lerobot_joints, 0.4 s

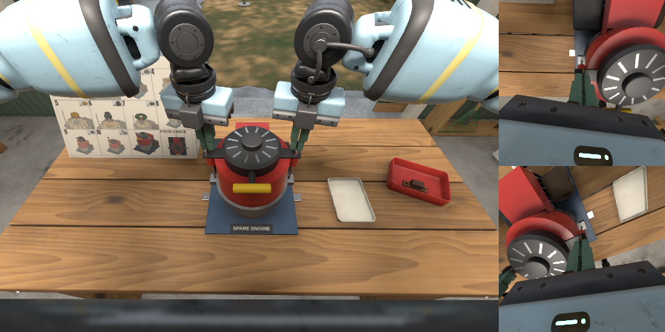R joints 120 27 -87 98 -85 95 -96, 492 -99 224, 0 -1 -100, -21 -98 1, 3. L joints 123 26 -92 97 98 -91 59, 493 87 223, 0 0 -100, -21 -98 0, 3. Torso joints 424. Base. Head 0 52. Camera 180 0 546, 62 0 -79, 0 -100 0
{"right_j1.pos": 119.6, "right_j2.pos": 27.3, "right_j3.pos": -86.9, "right_j4.pos": 98.4, "right_j5.pos": -84.9, "right_j6.pos": 95.0, "right_j7.pos": -96.4, "right_grip.pos": 3, "left_j1.pos": 123.2, "left_j2.pos": 25.7, "left_j3.pos": -91.8, "left_j4.pos": 97.3, "left_j5.pos": 98.0, "left_j6.pos": -90.8, "left_j7.pos": 59.4, "left_grip.pos": 3, "t1.pos": 424.2, "forward.pos": 0.0, "left.pos": 0.0, "turn_left.pos": 0.0, "pan.pos": 0.1, "tilt.pos": 51.9}

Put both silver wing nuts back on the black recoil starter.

{"right_j1.pos": 119.5, "right_j2.pos": 27.4, "right_j3.pos": -87.1, "right_j4.pos": 98.6, "right_j5.pos": -84.9, "right_j6.pos": 94.8, "right_j7.pos": -88.1, "right_grip.pos": 29, "left_j1.pos": 122.6, "left_j2.pos": 25.7, "left_j3.pos": -91.3, "left_j4.pos": 97.5, "left_j5.pos": 97.5, "left_j6.pos": -91.1, "left_j7.pos": 51.3, "left_grip.pos": 29, "t1.pos": 424.0, "forward.pos": -0.1, "left.pos": 0.1, "turn_left.pos": 0.0, "pan.pos": 0.2, "tilt.pos": 51.9}
